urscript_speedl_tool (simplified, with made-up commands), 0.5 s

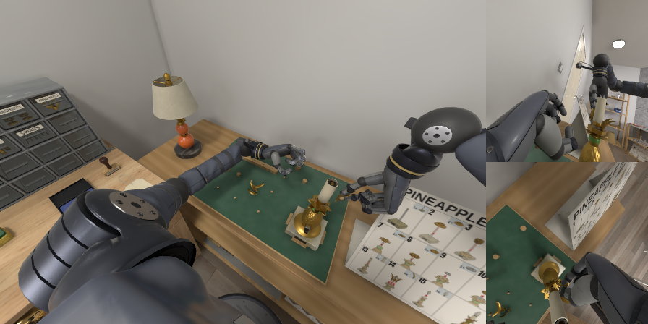R 272 375 251, -61 74 28, 60 67 -44, 0, tips 15 37 124, 16 53 126, 6 44 71, -10 40 64, -22 39 58. L 177 415 376, 48 25 -84, -75 60 -26, 12, tips 18 -28 106, 17 -66 108, 7 -43 74, -10 -40 66, -21 -39 59. Base. Camera 612, 0 71 70, 100 0 0

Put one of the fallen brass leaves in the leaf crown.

right: speedl(in_tool([-0.021, -0.006, 0.017, 0.04, 0.04, 0.10]), a=5)
right: rq_move(255)
right: set_thumb([0.000, 0.000, 0.000])
right: set_index([0.000, 0.000, 0.000])
right: set_middle([0.000, 0.000, 0.000])
right: set_ring([0.000, 0.000, 0.000])
right: set_little([0.000, 0.000, 0.000])
left: speedl(in_tool([0.000, 0.000, 0.000, 0.00, 0.00, 0.00]), a=5)
left: rq_move(222)
left: set_thumb([0.000, 0.000, 0.000])
left: set_index([0.000, 0.000, 0.000])
left: set_middle([0.000, 0.000, 0.000])
left: set_ring([0.000, 0.000, 0.000])
left: set_little([0.000, 0.000, 0.000])
set_base([0.000, 0.000, 0.000])
